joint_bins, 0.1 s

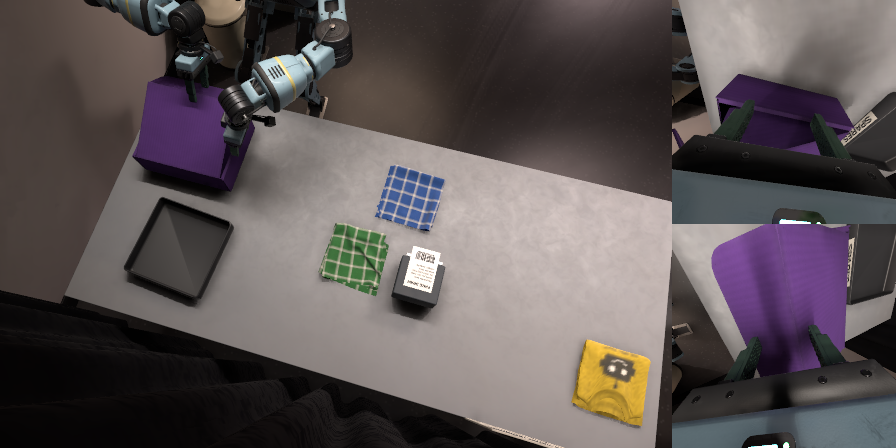R joints 144 12 -90 94 -94 89 -9, 548 7 984, 41 0 -91, 91 1 41, 67. L joints 137 26 -96 67 110 -87 -48, 637 151 925, -1 -20 -98, 100 1 -1, 79. Torso joints 301. Base. Camera 1166 643 2142, -28 -12 -95, -28 96 -4

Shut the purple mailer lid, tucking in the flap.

128 128 128 128 128 128 128 154 128 127 128 127 128 128 128 184 128 128 128 128
